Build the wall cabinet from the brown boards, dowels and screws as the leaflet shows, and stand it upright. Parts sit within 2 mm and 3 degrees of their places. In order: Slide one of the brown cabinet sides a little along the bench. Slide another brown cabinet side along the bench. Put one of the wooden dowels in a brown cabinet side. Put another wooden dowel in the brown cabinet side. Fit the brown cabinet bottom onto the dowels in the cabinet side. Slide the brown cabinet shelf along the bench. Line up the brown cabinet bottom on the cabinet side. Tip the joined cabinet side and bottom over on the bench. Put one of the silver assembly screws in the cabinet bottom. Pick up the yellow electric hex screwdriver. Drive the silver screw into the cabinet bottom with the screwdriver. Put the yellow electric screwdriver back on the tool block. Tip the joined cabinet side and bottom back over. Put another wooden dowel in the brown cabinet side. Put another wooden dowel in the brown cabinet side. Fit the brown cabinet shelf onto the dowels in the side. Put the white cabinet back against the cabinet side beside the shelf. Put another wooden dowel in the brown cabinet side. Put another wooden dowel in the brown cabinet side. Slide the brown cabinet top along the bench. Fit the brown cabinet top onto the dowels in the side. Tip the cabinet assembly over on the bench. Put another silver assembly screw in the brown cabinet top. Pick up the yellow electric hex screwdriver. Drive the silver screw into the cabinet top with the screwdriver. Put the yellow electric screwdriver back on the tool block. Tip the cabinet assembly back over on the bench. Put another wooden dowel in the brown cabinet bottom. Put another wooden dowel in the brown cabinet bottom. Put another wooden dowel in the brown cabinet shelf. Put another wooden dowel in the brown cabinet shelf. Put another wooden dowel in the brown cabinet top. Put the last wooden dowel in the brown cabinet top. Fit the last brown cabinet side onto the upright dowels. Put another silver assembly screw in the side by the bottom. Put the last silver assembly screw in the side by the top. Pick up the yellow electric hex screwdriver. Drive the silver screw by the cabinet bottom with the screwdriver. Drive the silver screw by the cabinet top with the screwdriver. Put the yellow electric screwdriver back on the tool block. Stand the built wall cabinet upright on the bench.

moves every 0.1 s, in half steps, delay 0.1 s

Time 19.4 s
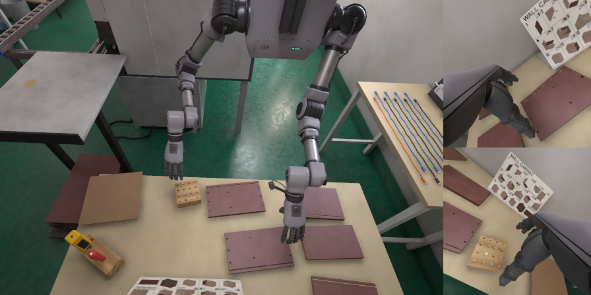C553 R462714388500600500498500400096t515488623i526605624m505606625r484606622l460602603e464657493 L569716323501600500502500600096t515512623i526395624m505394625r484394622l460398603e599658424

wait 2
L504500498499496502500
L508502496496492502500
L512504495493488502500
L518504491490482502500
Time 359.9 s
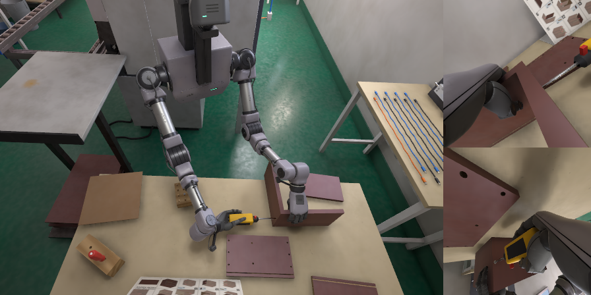C553 R535751337600499508496584554030t492525620i522565624m505577625r487573622l468566609e460703394 L587745343501599485500515599011t512464623i522439625m505438625r488438622l468436609e547712443

R497492500482498493500
R496492499485500493500t525553472i498471487m500477493 L499520504
R497496500490500494500
R496498499
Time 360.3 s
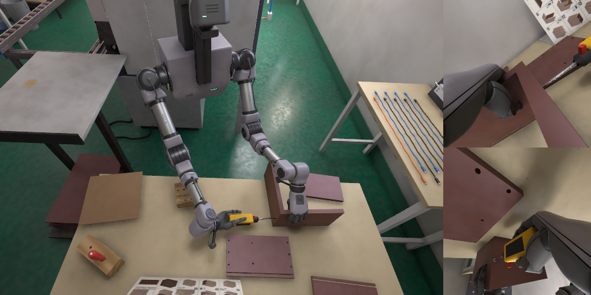C553 R534750337600498509498591542032t496524621i522567624m505576625r487572622l468566609e459707399 L587745343501599485500515599011t511464623i522439625m505438625r488438622l468436609e547712442

R494496500t521554471
R492498501
R490498502 L499520504500500503500
R483502501t524552473 L499514502509500502500
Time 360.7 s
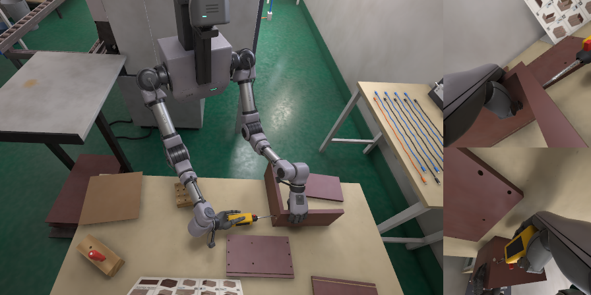C553 R533750337600497509499591541030t492525620i522565624m505576626r487573622l468566609e458708399 L587745343501599485500515599011t511464623i522439625m505438625r488438622l468436609e547712442

R480502502 L501508498514498502500
R476500498 L501502496519498503500
R472500500 L502498494520500501500t509457475i498525488m500513494r501506498l500502500
R474498497 L502496494t503484494i499509497m500505498r500502499l500501500
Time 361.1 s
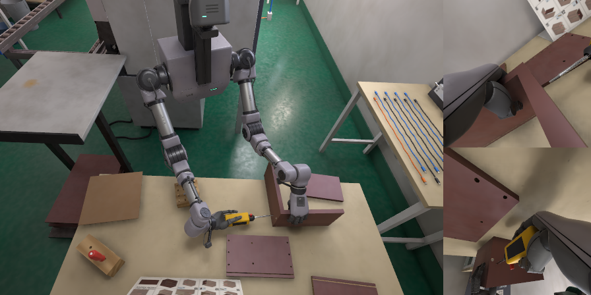C553 R529750337599496509499591541030t492526619i522565624m505576626r487573622l468566609e454710400 L587745343500600496499504600011t511465623i522439625m505439625r488438622l469438609e549706437

R483500499 Lt500500499i500499500m500499500r500499500l500499500
R493498499t524552474 Lt500499499l500498500
Lt500499499i500499500m500499500r500498500l499497500
Lt500499500i500499500m500499500r500498500
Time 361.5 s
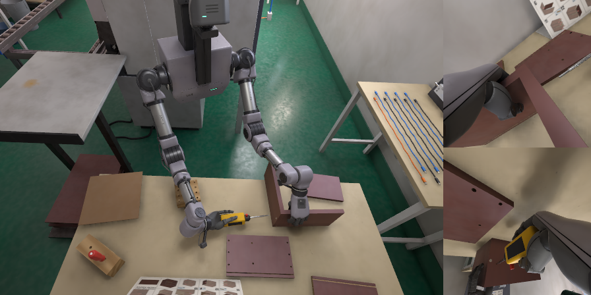C553 R525750337599496509499591541030t491526619i522565624m505576626r487573622l468566609e452711400 L587745343500600499499501600016t511468623i522437625m505437625r488437621l469437609e549705436

R500500500 Lt500501500i500497500m500497500r500497500l499496500
Lt501506500i501494500m500494500r499494500l499494500
L500500500502500501500t502511500i501491500m500491500r499491500l498491500
Lt503510501i501492500m500492500r499492500l498492500
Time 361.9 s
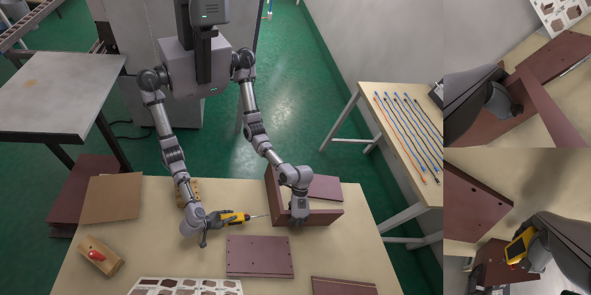C553 R525750337599496510499591541029t490526619i522564624m505576626r487573622l468566609e452711400 L587744342500600499499501600024t512472623i522432625m505433625r487432621l467431609e549705436

Lt502505501i500496500m500496500r500496500l499496500
Li500499500r500499500l500499500
Li500501500m500501500r500501500l500502500
R501498498
hold
Lt501500500
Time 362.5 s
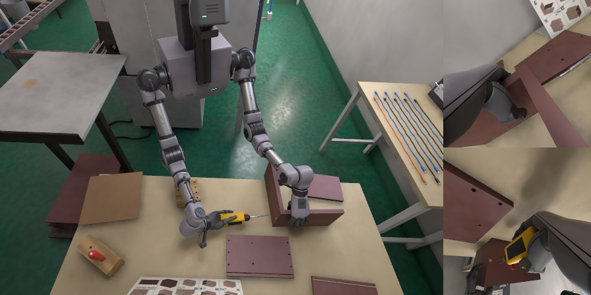C553 R525750337599496510499591541029t490526619i522564624m505576626r487573622l468566609e452711400 L587744343499600500499500600036t515479624i523428625m505428625r487427621l466427609e549705435

R501500498
hold
hold
R475490489494498500500 L501482498
R449482480489494504500 L501462498
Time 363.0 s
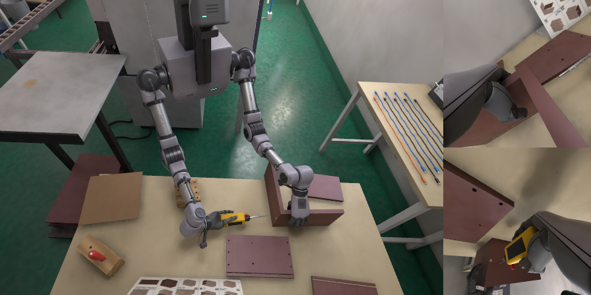C553 R524749336599497510499592540029t490526619i522564624m505576626r487573622l468566609e451711400 L587743343499600500499500600036t515479625i523428625m505428625r487427621l466427609e549705435

R422478471485492506500t525551475i498473488 L497446497
R413476466481492507500 L497440497
R406478468480492512500 L500434500
R405482470478492513500 L502432504
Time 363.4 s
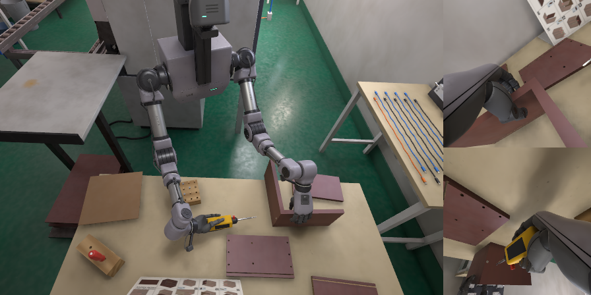C553 R506745330599505516491596527029t490526619i522564624m505576626r487573622l468566609e441712397 L587731342499600500499500600036t515479625i523428625m505428625r487427621l466427609e549703433

R402486470477494515500 L509438523496496505500
R403486473477494518500 L514448548494490510500
R403490479478496523500 L514472577497484513500
R408494483479498525500 L506496589500482513500
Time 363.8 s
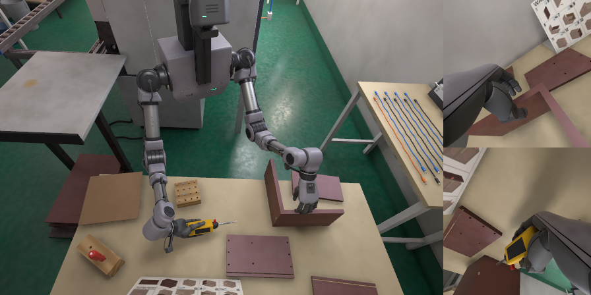C553 R484743325596522518477597510029t490526619i522564624m505576626r487573622l468566609e429712396 L589720352494600496492503600036t515479625i523428625m505428625r487427621l466427609e552707438

R415492483478500526500 L505514593502480510500
R421490486478502526500 L503520593505478507500
R435480487477500525500 L504524595506476502500
R444466489475496523500 L503524593507476498500
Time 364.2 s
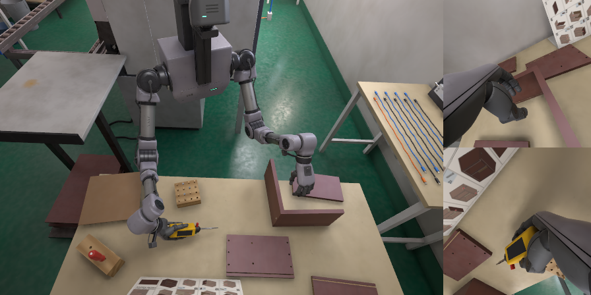C553 R467741322590542513458591494029t490526619i522564624m505576626r487573622l468566609e421714398 L590723372490599497476501597036t515479625i523428625m505428625r487427621l466427609e552718454

R445450488474492522500 L500524594507478495500
R443442487475488521500 L497524591505480494500
R438442487479484522500 L489524590504484493500
R436444486481484523500 L484524588504488493500
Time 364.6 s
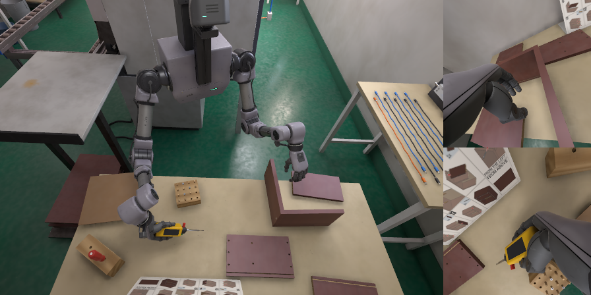C553 R454731319580558511446580474029t490526619i522564624m505576626r487573622l468566609e414712398 L589728392495600498462500593036t515479625i523428625m505428625r487427621l466427609e548726470

R429446485481484526500 L481522573504494493500
R425448484483486527500 L480518551
R423450483484488528500 L488508524
R419452482484488528500 L495502506
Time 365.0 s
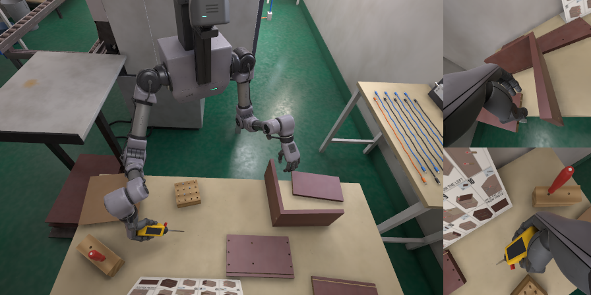C553 R438720316566575510435563458029t490526619i522564624m505576626r487573622l468566609e408707394 L586731404498600499460500591036t515479625i523428625m505428625r487427621l466427609e542730481

R415454483487490531500
R412456484489494532500
R412460484489496532500 L501500498501500498500
R412464484491496532500
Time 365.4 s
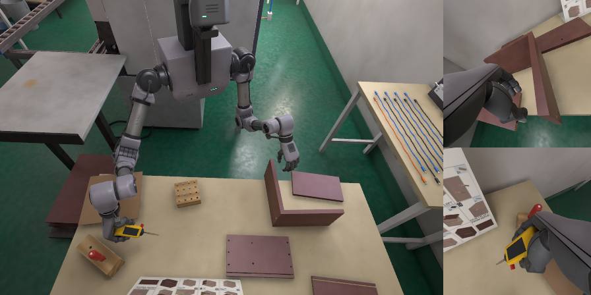C553 R418712313546589505425542449029t490526619i522564624m505576626r487573622l468566609e401702392 L586731404499600500460500591036t515479625i523428625m505428625r487427621l466427609e542730481

R411464485493498533500
R409464487495500535500
R410466489495502535500 L500500500
R410468492496504533500
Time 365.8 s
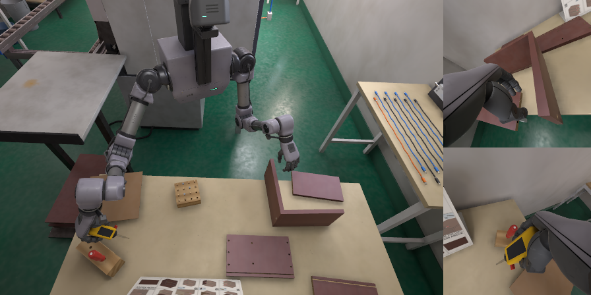C553 R398705310523597502418521447029t490526619i522564624m505576626r487573622l468566609e396698391 L586731404499600500460499591036t515479625i523428625m505428625r487427621l466427609e542730481

R407468493497504534500
R414474493500504534500
R430496496500504528500
R450518497499504520500
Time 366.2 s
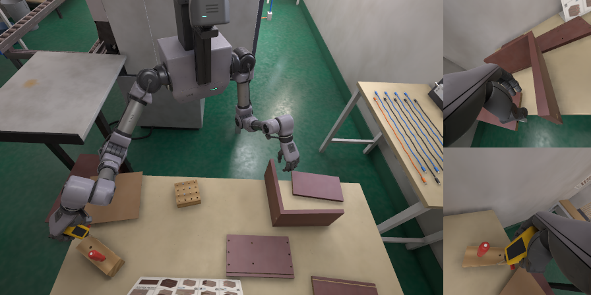C553 R379700309500600501414500449029t490526619i522564624m505576626r487573622l468566609e391695391 L586731404499600500460500591036t515479625i523428625m505428625r487427621l466427609e542730481

R474530499499502510500
R493528499
R501516498
R501504498
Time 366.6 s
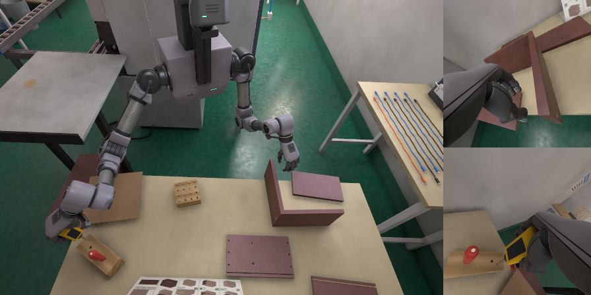C553 R376706309496600501413497450029t490526619i522564624m505576626r487573622l468566609e390697393 L586731404499600500460499591036t515479625i523428625m505428625r487427621l466427609e542730481

hold
R500498500
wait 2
R497506497
R497514495499500502500
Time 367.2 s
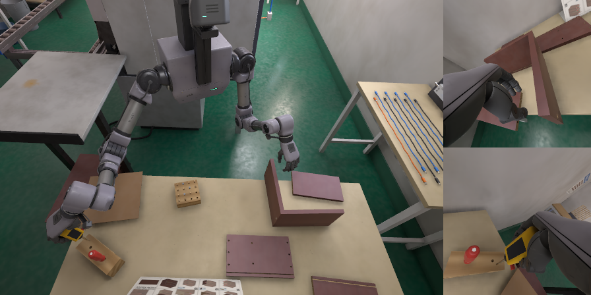C553 R375707309496600501413496450029t490526619i522564624m505576626r487573622l468566609e390697394 L586731404499600500460499591036t515479625i523428625m505428625r487427621l466427609e542730481

R495520493
R495524491497500500500
R493526489496500502500
R495526491
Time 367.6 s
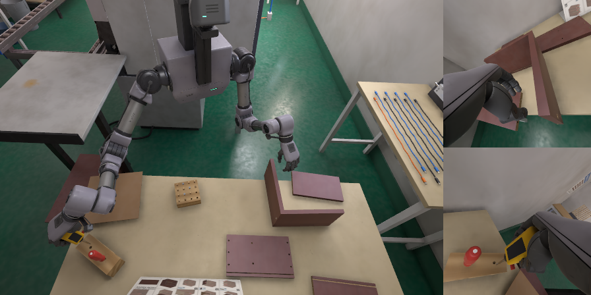C553 R374712307495600499413495450029t490526619i522564624m505576626r487573622l468566609e391699395 L586731404499600500460499591036t515479625i523428625m505428625r487427621l466427609e542730481

R497524495
R498520499
R498516499
R498516499
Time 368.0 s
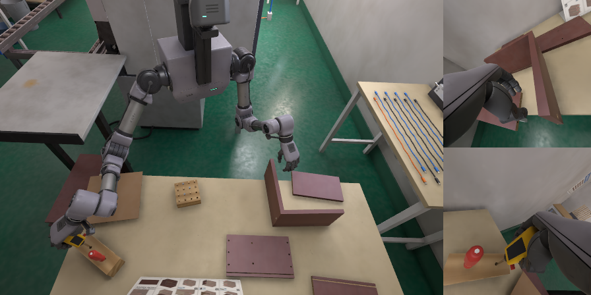C553 R374717306494600498413494450029t490526619i522564624m505576626r487573622l468566609e391701396 L586731404499600500460499591036t515479625i523428625m505428625r487427621l466427609e542730481

R500514500
R500510500
hold
hold
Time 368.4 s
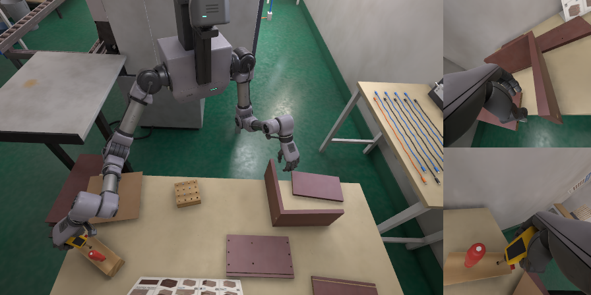C553 R374720306494600498413494450029t490526619i522564624m505576626r487573622l468566609e391701397 L586731404499600500460499591036t515479625i523428625m505428625r487427621l466427609e542730481

hold
hold
R500508500
R500518500
R500528500t524551475i498473486
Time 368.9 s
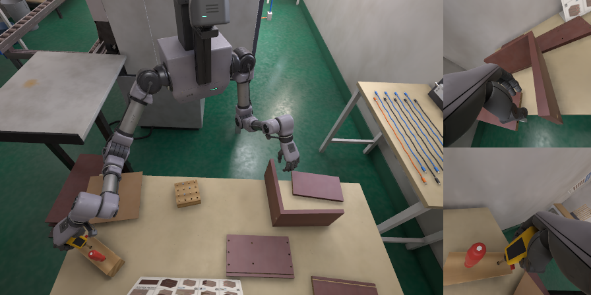C553 R374722306494600498413494450029t490526619i522564624m505576626r487573622l468566609e392702397 L586731404499600500460499591036t515479625i523428625m505428625r487427621l466427609e542730481

R500532500
R500530500
R500526500
R500520500
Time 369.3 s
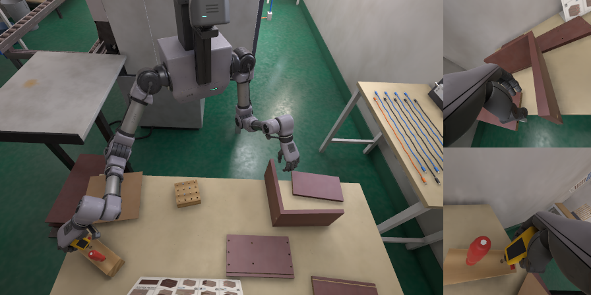C553 R374729306494600498413494450029t490526619i522563624m505576626r487573622l468566609e392704399 L586731404499600500460499591036t515479625i523428625m505428625r487427621l466427609e542730481

R500514500
R501510498
R501508498
hold
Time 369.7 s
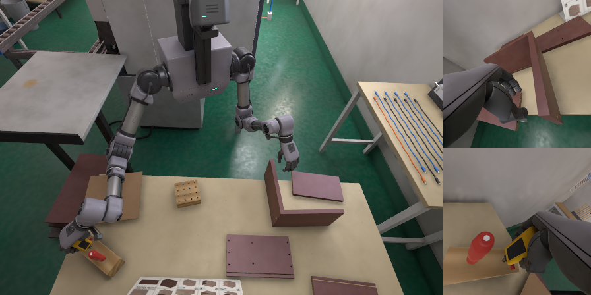C553 R374731306494600498413494450029t489525619i522563624m505576626r487573622l468566609e393705400 L586731404499600500460499591036t515479625i523428625m505428625r487427621l466427609e542730481

hold
hold
R500502500498500499500t512529493i499486495m500488497r501496499
Rt500499500i500499500m500499500r500499500
Ri500501500m500501500r500501500l500501500
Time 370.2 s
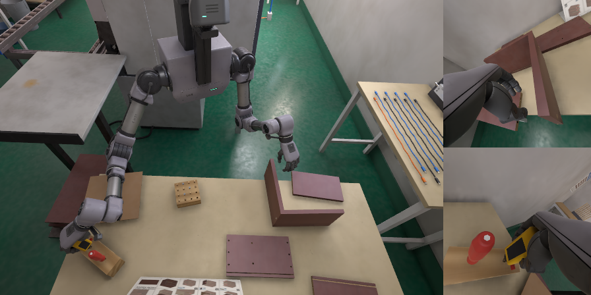C553 R373732306494600498413494450031t489524619i522564624m505576626r487573622l468566609e393705400 L586731404499600500460499591036t515479625i523428625m505428625r487427621l466427609e542730481

hold
Rt501501500i500501500m500501500r500502500l500502500
Rt502500500i500501500m500501500l500502500
Rt507496502i501506501m500505500r500505500l499506500
